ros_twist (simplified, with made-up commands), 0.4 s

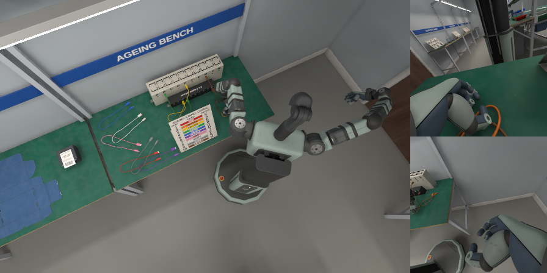R 447 -432 1146, -53 60 -60, 82 18 -54, 10, tips 14 23 91, 14 55 91, 6 37 62, -8 34 56. L 321 274 810, -44 13 -89, 31 95 -1, 8, tips 15 -25 90, 15 -54 91, 5 -37 62, -9 -34 56. Base. Camera -414 322 2523, 30 4 -95, 22 -97 2

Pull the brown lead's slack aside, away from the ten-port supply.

right_twist: {linear: {x: 0.000, y: 0.001, z: 0.000}, angular: {x: 0.00, y: 0.00, z: 0.00}}
right_gripper: {position: 0.010}
right_thumb: {thumb_x: 0.000, thumb_y: 0.000, thumb_z: 0.000}
right_index: {index_x: 0.000, index_y: 0.000, index_z: 0.000}
right_middle: {middle_x: 0.000, middle_y: 0.000, middle_z: 0.000}
right_ring: {ring_x: 0.000, ring_y: 0.000, ring_z: 0.000}
left_twist: {linear: {x: -0.003, y: 0.001, z: -0.021}, angular: {x: 0.00, y: -0.01, z: 0.00}}
left_gripper: {position: 0.002}
left_thumb: {thumb_x: 0.000, thumb_y: -0.005, thumb_z: 0.000}
left_index: {index_x: 0.000, index_y: 0.002, index_z: 0.000}
left_middle: {middle_x: 0.000, middle_y: 0.000, middle_z: -0.003}
left_ring: {ring_x: 0.000, ring_y: -0.001, ring_z: -0.001}
cmd_vel: {linear: {x: 0.000, y: 0.000}, angular: {z: 0.000}}
